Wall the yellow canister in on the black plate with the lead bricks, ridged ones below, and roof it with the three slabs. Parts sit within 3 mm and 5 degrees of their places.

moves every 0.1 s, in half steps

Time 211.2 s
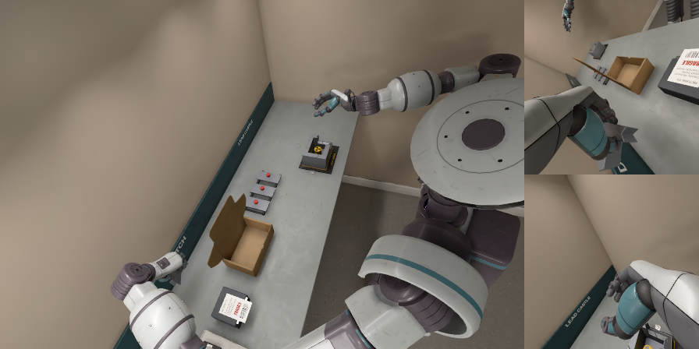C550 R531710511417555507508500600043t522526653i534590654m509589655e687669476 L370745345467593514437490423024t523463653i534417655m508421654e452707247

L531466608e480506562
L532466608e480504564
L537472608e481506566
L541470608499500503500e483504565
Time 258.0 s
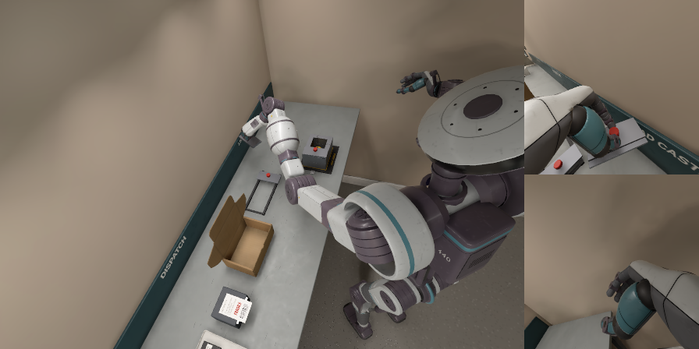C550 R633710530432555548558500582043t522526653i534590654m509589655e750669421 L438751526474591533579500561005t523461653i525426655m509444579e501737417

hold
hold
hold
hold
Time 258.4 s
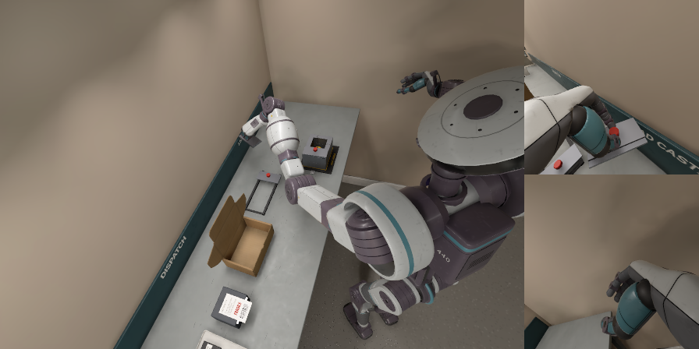C550 R633710530432555548558500582043t522526653i534590654m509589655e750669420 L438751526474591533579500561005t523461653i525426655m509444579e501737418

hold
hold
hold
hold
hold
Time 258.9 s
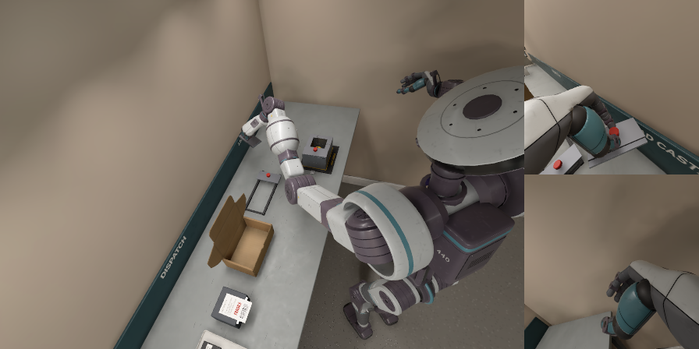C550 R633710530432555548558500582043t522526653i534590654m509589655e750669420 L438751526474591533579500561005t523461653i525426655m509444579e501737418

L516492496500506500500
L526492496500514500500
L535494497502520499500
L537492496502524499500
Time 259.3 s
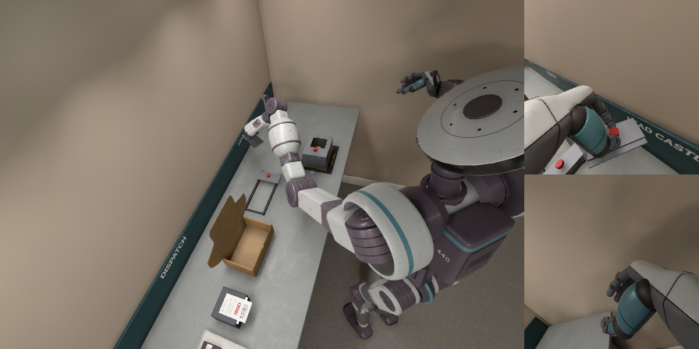C550 R633710530432555548558500582043t522526653i534590654m509589655e750669420 L443751526477591535584500554005t523461653i525426655m509444579e501741415

L539492495500530500500
L541494494501534502500
L543494495502538499500
L546494497502540499500
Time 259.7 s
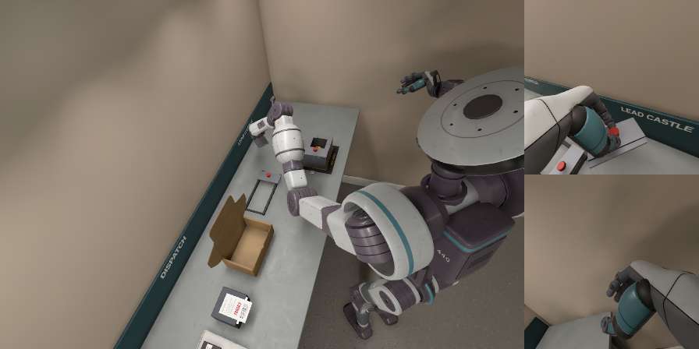C550 R633710530432555548558500582043t522526653i534590654m509589655e750669420 L451752526486591540595501533005t523461653i525426655m509444579e501748408

L546492497502540499500e487528462
L546494497502540499500e467520460
L546492497502540499500e442508457
L545494495499540498500e444504458
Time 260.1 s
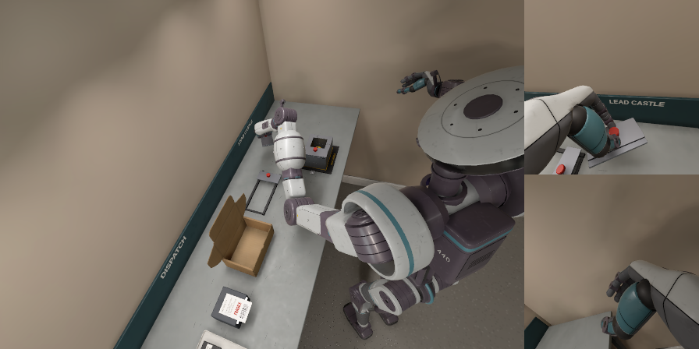C550 R633710530432555548558500582043t522526653i534590654m509589655e750669420 L462752526497591542600501504005t523461653i525426655m509444579e495753399

L544494497501542497500e462506464
L544492497501542497500e477510468
L549494498501542497500e483510473
L547494498501540497500e484508476
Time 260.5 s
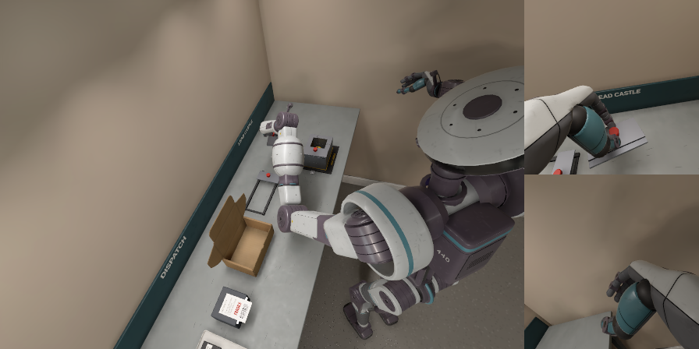C550 R633710530432555548558500582043t522526653i534590654m509589655e750669420 L470752526508591541598501478005t523461653i525426655m509444579e489755392

L545490499502540499500e483504479
L544492497502540499500e482502481
L544494497501540497500e483500483
L543494500501540497500e482498488
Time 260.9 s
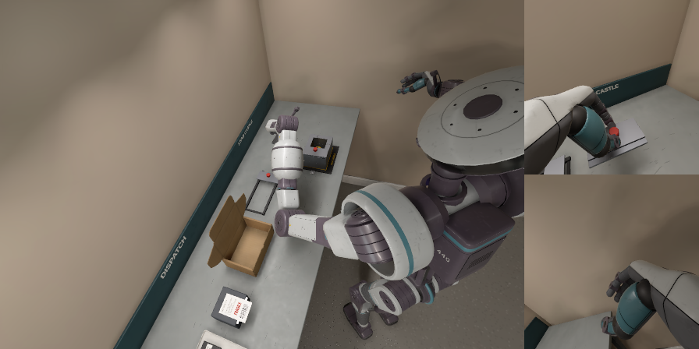C550 R633710530432555548558500582043t522526653i534590654m509589655e750669420 L482753526521591536586501448005t523461653i525426655m509444579e486755388

L546490501501542497500e484494491
L546492501501542497500e483492494
L546492501501540497500e483490496
L545494499499540498500
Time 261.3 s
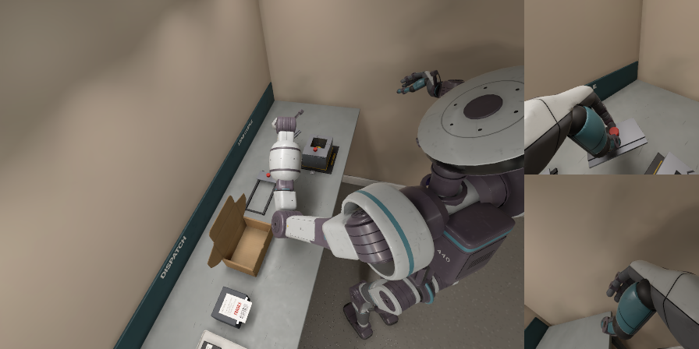C550 R633710530432555548558500582043t522526653i534590654m509589655e750669420 L492753527530591528567501425005t523461653i525426655m509444579e483754387

L545492499501540497500
L544490502501540497500
L546492501501540497500
L546492503499540498500
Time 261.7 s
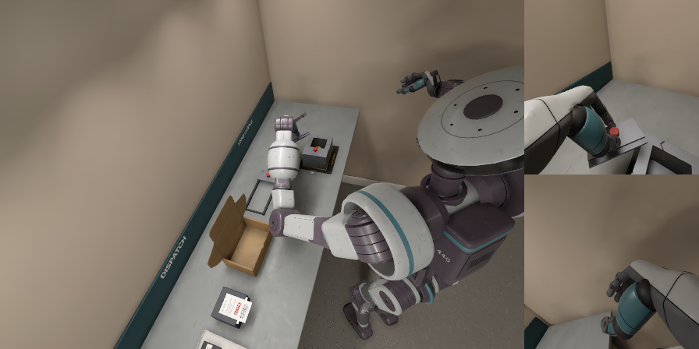C550 R633710530432555548558500582043t522526653i534590654m509589655e750669420 L503754527537591518542501409005t523461653i525426655m509444579e481752388

L546492503499540498500
L545492504501540497500
L546492503501540497500
L546492503499540498500
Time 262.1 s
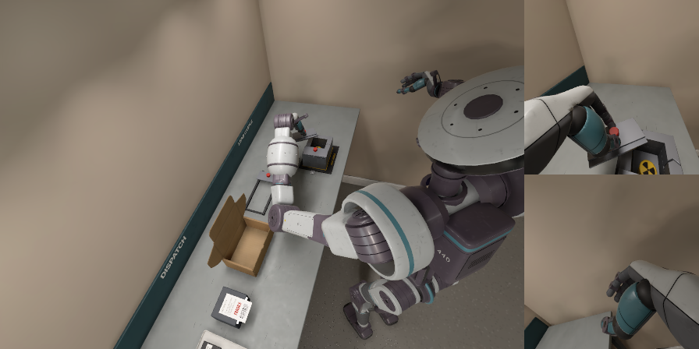C550 R633710530432555548558500582043t522526653i534590654m509589655e750669421 L513755527541591507515501401005t523461653i525426655m509444579e481749392

L548490502499542498500
L546492503499540498500
L545492504499538498500t505466486
L542492503499534498500
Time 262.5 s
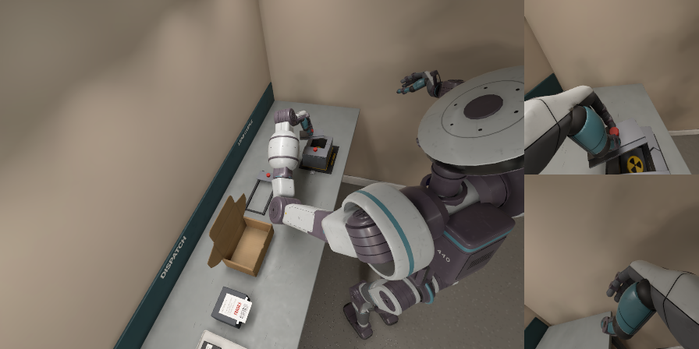C550 R633710530432555548558500582043t522526653i534590654m509589655e750669420 L523755528541591495486500401005t523461653i525426655m509444579e483745399

L539490501499530498500
L539492501499526498500
L539492500499520498500
L537494500499516498500
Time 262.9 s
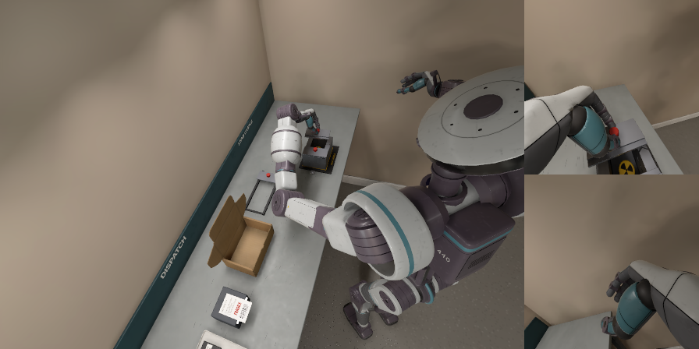C550 R633710530432555548558500582043t522526653i534590654m509589655e750669420 L530755528540591487468500405005t522461653i525426655m509444579e487742405

L522492500
hold
hold
hold
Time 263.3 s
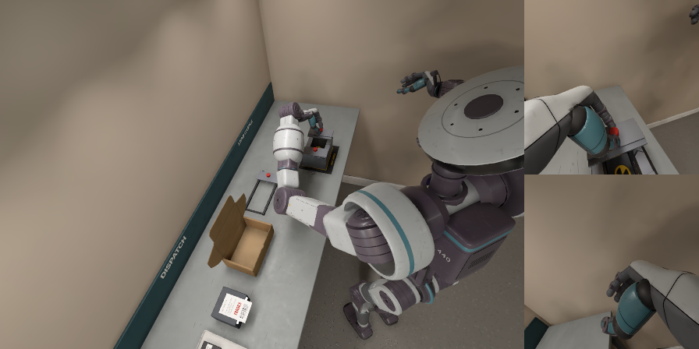C550 R633710530432555548558500582043t522526653i534590654m509589655e750669420 L534755528539591485463500407005t522461653i525426655m509444579e488742406

hold
hold
L498502501500502500500
L494514502
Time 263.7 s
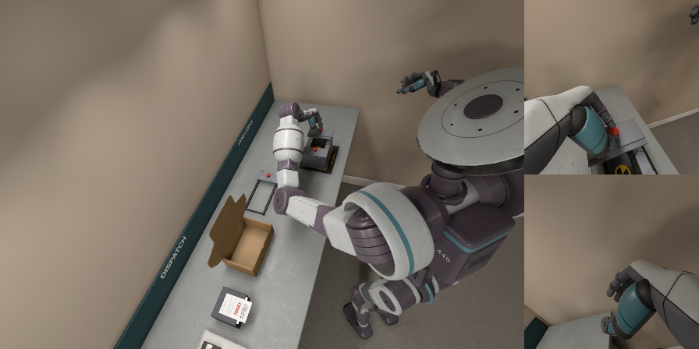C550 R633710530432555548558500582043t522526653i534590654m509589655e750669420 L534756528539591485463500407005t522461653i525426655m509444579e488742406

L494520500499502498500
L496518501
L498512501
L500510500
